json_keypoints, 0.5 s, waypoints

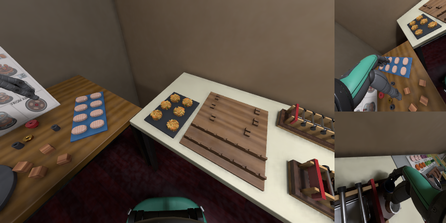R 274 -813 51, 0 0 -100, 6 -100 0, 35, tips 15 22 125, 24 73 125, 7 72 125, -10 43 56, -22 41 51. L 346 394 220, 0 -1 -100, -90 43 0, 96, tips 15 12 123, 21 -106 124, 4 -106 125, -13 -107 122, -28 -104 102. Base. Camera 143 -3 425, 67 -2 -74, -3 -100 0
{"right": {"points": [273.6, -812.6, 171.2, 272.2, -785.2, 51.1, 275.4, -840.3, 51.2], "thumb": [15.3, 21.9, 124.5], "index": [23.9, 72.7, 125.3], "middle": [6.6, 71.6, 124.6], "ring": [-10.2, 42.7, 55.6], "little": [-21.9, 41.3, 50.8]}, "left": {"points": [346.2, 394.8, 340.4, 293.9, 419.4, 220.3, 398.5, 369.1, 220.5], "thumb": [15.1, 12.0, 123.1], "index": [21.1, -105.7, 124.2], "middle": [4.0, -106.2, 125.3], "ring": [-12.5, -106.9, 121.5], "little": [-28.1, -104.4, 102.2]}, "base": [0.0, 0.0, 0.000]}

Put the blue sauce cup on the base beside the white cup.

{"right": {"points": [274.0, -812.3, 166.7, 273.0, -792.3, 46.7, 275.3, -832.6, 46.8], "thumb": [15.9, 28.3, 123.4], "index": [23.1, 68.5, 124.3], "middle": [6.5, 68.9, 124.0], "ring": [-10.5, 42.1, 56.1], "little": [-21.2, 40.5, 51.4]}, "left": {"points": [346.2, 394.9, 340.4, 293.9, 419.4, 220.2, 398.4, 369.1, 220.5]}, "base": [0.1, 0.1, 0.000]}
